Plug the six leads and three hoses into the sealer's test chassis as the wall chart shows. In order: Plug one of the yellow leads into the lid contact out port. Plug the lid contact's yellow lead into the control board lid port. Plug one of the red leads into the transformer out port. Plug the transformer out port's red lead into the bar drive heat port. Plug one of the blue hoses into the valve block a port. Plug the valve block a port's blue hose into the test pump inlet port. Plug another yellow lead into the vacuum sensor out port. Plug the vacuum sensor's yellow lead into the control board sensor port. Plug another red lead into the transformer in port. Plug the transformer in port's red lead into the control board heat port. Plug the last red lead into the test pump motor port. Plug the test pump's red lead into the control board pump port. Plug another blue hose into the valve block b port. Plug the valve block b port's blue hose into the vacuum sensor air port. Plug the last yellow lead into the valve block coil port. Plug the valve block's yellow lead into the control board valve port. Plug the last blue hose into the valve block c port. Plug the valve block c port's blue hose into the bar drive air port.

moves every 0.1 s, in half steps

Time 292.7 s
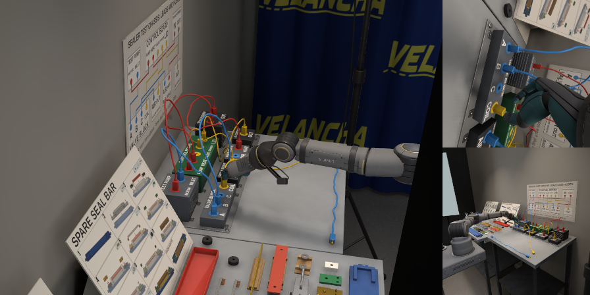C526 R513722647480567572406507468012t513522604i513556605m505537562e620686604

R597430462
R608432469
R606440478
R596448484
R575460491
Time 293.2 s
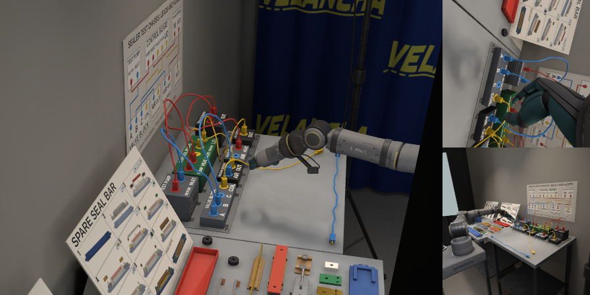C526 R532710641480567572406507467012t513522604i513556605m505537562e636678590

R554472493
hold
hold
hold
hold
hold
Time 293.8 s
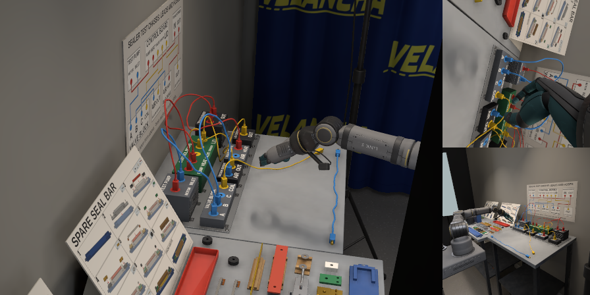C526 R537707640481567572406507468012t513522604i513556605m505537562e642676587

B504500500
B517500500
R499500503 B531500500
R493504504 B538500500
B533499500
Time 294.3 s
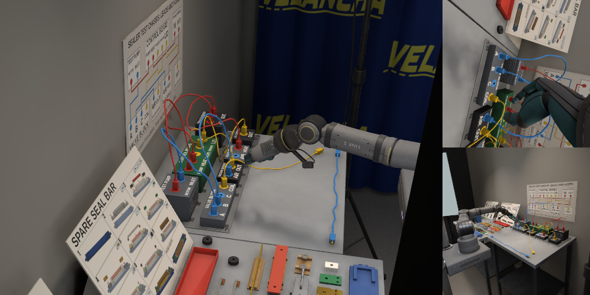C526 R525708643481567572406507468012t513522604i513556605m505537562e632676589

B519499500
hold
hold
hold
hold
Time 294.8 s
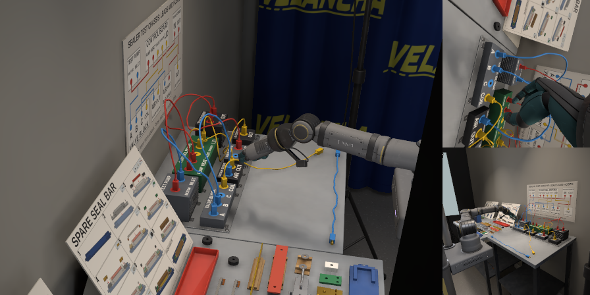C526 R523707644481567572406507468012t513522604i513556605m505537562e627676590

R506502513500504500500
R516504524500508500500
R531508545498516501500
R544512566499524503500
R558516588499532503500
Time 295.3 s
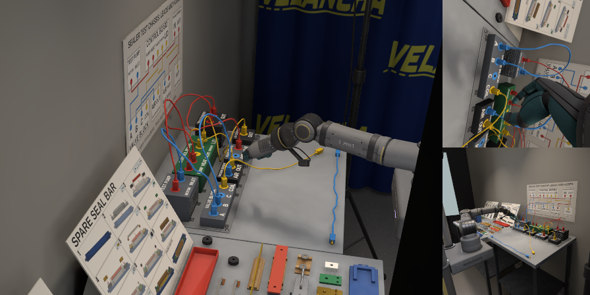C526 R527709650486567573403506476012t513522604i513556605m505537562e628676589

R570520606499536503500
R577522616499540503500
R584524622499544503500
R585526626499546503500
R585526626499546503500
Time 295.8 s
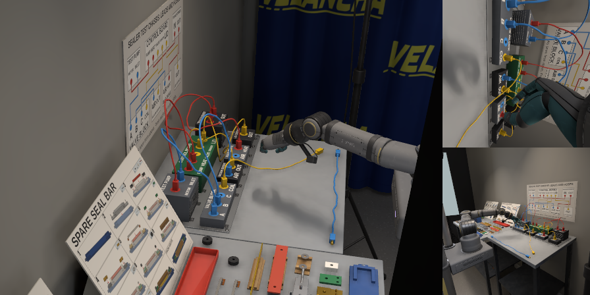C526 R543713672505568573400504502012t513522604i513556605m505537562e628679589

R584524624499544503500
R584524624499544503500
R584524622499544504500e463522521
R584524622499544504500
R584524622499544503500
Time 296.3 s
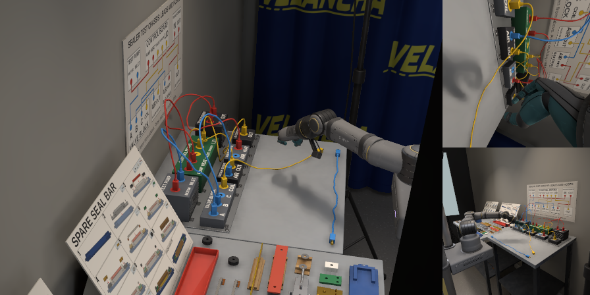C526 R559718694523569569405502530012t513522604i513556605m505537562e621682593

R584524624499544503500
R585526626499544503500
R584528624499544503500
R577534616499542503500
R569542604501538502500
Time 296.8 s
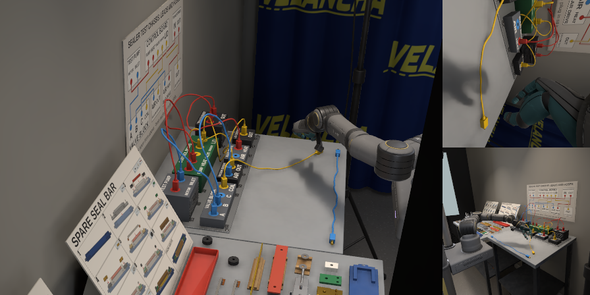C526 R575723717541570559417501556012t513522604i513556605m505537562e609684603

R557548587501534502500
R547552567501528502500
R532544548501520502500
R521534531501514502500e485528526
R512522517e492520515
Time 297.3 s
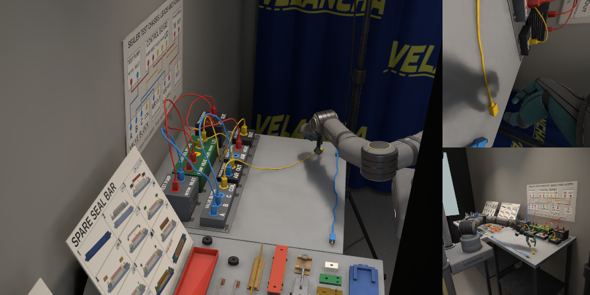C526 R583732727549570552427500568012t513522604i513556605m505537562e603689612

R505514509
hold
hold
R501500502
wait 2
R503506503
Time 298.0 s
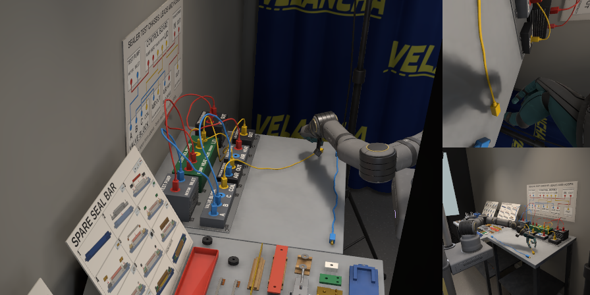C526 R584733728549570551428500569012t513522604i513556605m505537562e602691613

R506516506498500501500
R511530509
R514540512
R514542512
R512538511t500502500i500498500
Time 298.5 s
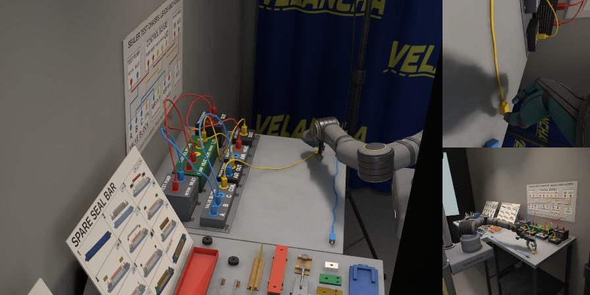C526 R586739730549571551428500569012t513522604i513556605m505537562e601691614

R509528508t500504500i500496500
R506520504
Rt500504500i500496500
Rt500503500i500496500
R501502502t500503500i500496500
Rt501500500i500499500
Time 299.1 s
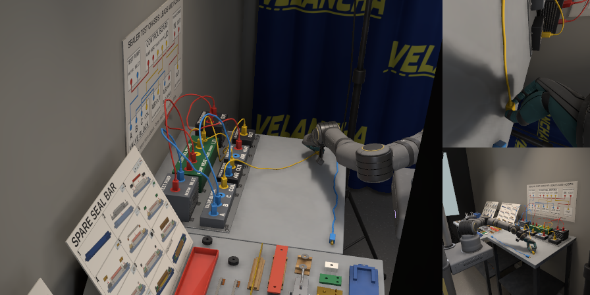C526 R587742730549571551428500569005t513526604i513552606m505537562e601692615

Rt501508498i501491497m500500499
Rt502517494i503483493m501500497
Rt502522491i504479490
Ri504480491m500500497
Ri504479491m500500497
R498502501
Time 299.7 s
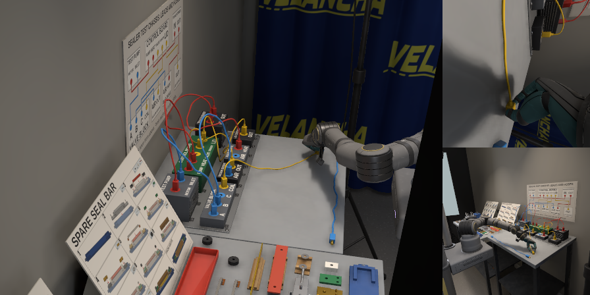C526 R587742730549571551428500569002t513528604i513550605m505537558e601692615

Rm500500497
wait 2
Rm500500498
Re496478506
Re489448512
Rt503521492m500501498e489422518
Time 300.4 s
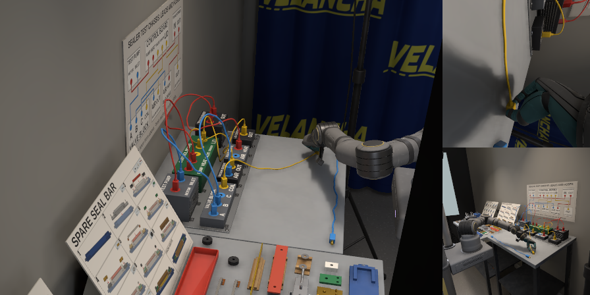C526 R587742730549571551428500569002t512528604i513550605m505537554e601690615

Re490412526
Re493414530
R499498503e496428527
R499492503
R499482503
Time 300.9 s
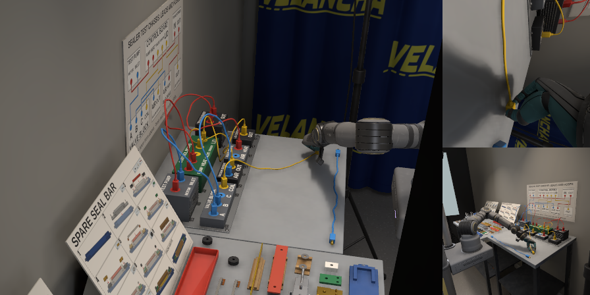C526 R586742730549571551428500569003t513528604i513550605m505538553e599675620

R497468499499500503500
R492456496496500506500
R486450488494498513500
R475452481490498520500
R464460472486498530500e530402515
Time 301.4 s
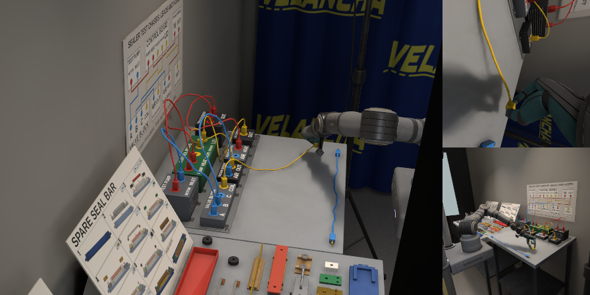C526 R584734728543576549427497569003t513528604i513550605m505538553e601668619

R457470465483498537500e544366545
R455480460479500540500e570326593
R453474458479500545500e594316629
R452468457477500545500
R450458457478500549500
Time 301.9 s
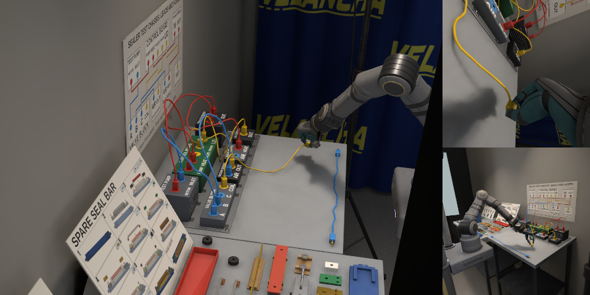C526 R575731720521590538429488570003t513528604i513550605m505538553e613640635

R448454458478500549500
R453456458478502549500
R457458459476504548500
R462460460475504546500
R467460462472506545500
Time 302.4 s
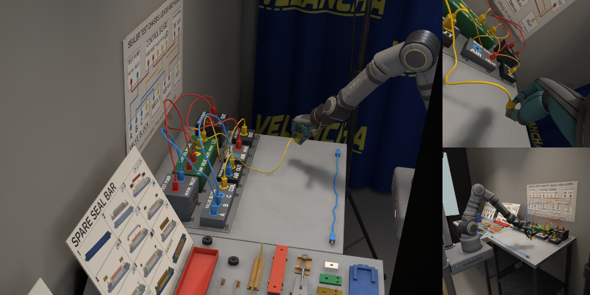C526 R566723712492597524436477574003t513528604i513550605m505538553e628628648

R469460462472508543500
R474462464472508543500
R478466465472508538500
R484472471475508533500
R488478476477508526500
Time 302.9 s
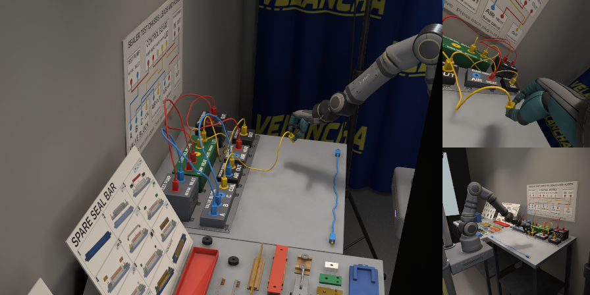C526 R560717705468595508447475581003t513528604i513550605m505538553e638624652

R491480480480508523500e542494539
R492482482481506521500e541496543
R494482483481506521500e544498545
R494482483481506521500e542500545
R494482483481506519500e543502547
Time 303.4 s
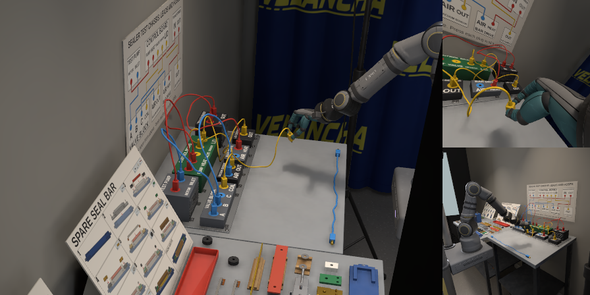C526 R559714701456590499454479586003t513528604i513550605m505538553e645623659

R493480479476508523500e549506554
R494478475471510526500e556510564
R495474470466512530500e563518570
R494474468463512529500e564524574
R486474471464512526500e551528572
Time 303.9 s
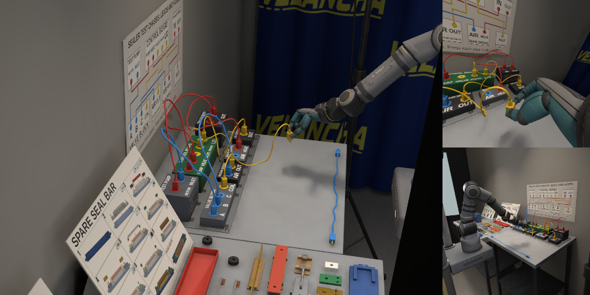C526 R558710695442580485463490592003t513528604i513550605m505538553e654625670

R472478473468510523500e530530566
R447482479474508517500e491530557
R418486487481506512500e455530548
R389486494488504508500
R369488498493502504500
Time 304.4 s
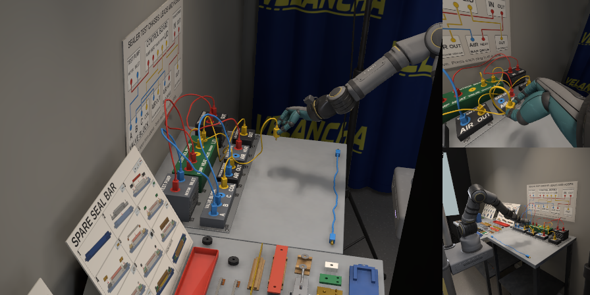C526 R545706692433571477468500595003t513528604i513550605m505538553e653631681

R360488501
R354490503
R352490504
R348490505
R350490504
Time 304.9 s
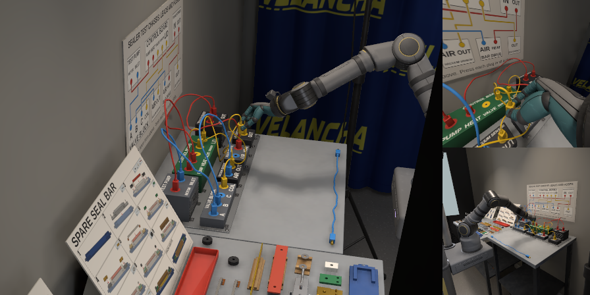C526 R517704693433570476468501595003t513528604i513550605m505538553e633641687

R352490504
R362500503
R375514503
R398536504
R423554504
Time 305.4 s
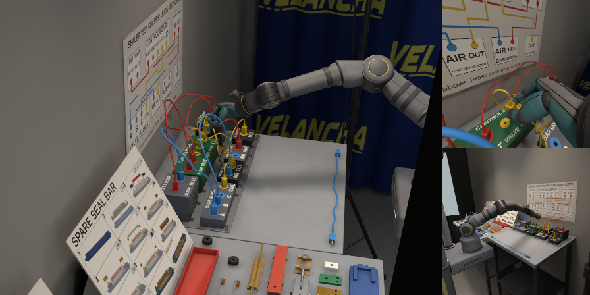C526 R493706693433571476468502595003t513528604i513550605m505538553e613657684

R447562505
R465562503
R480550502e477544495
R490536501
R495522504
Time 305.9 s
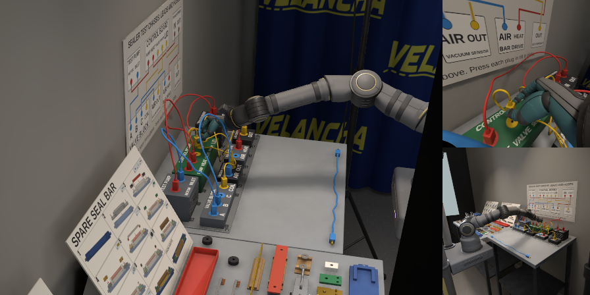C526 R487717693433571477468501595003t513528604i513550605m505538553e606667681

R497512503
hold
hold
hold
R504504501501500504500
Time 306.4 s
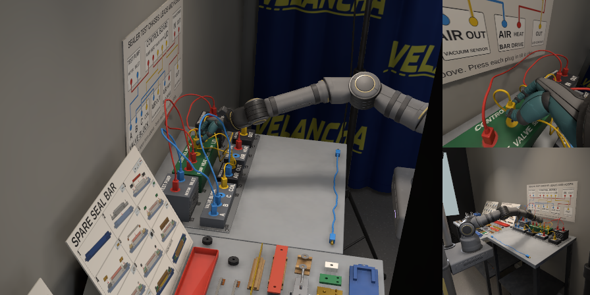C526 R487718694433570477468501595003t513528604i513550605m505538553e605669681

R506510500502500506500
R506512500
R504512501501500504500
R502512499
R500512500
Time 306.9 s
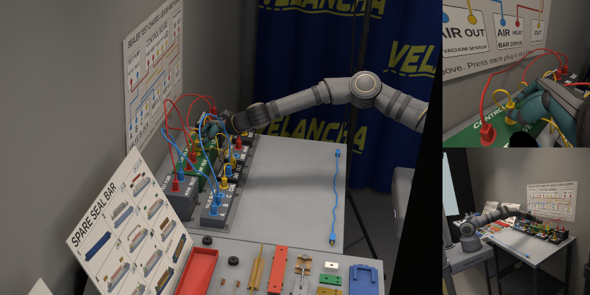C526 R488720694431569478468499595003t513528604i513550605m505538553e606668682

R500510500
R500508500
hold
hold
R501502502
hold
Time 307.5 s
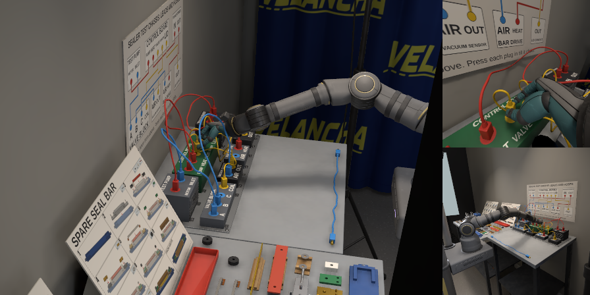C526 R488721694431569477468499595003t513528604i513550605m505538553e605669682

hold
R500508500t504529485i506471483
R501516497t504531483i507469481
R501522496t504533483i507468481
R501524496
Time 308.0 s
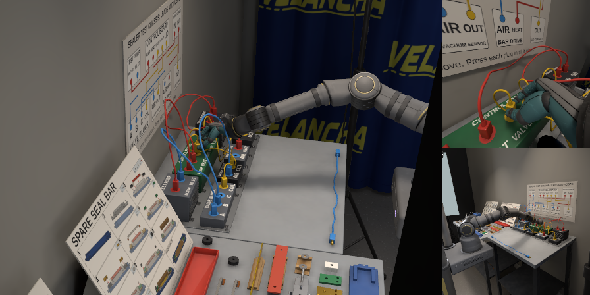C526 R488722694431569478468499595002t513529604i513550605m505538553e605669682

R499524496
R499524496
R496522495
R496520493
R498520492
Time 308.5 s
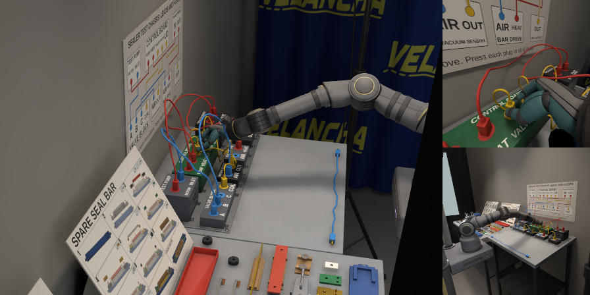C526 R488724693430568478468498595002t514529604i514550605m505538553e605670681

R500516494
R501516496
R499516496
hold
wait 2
R499506498
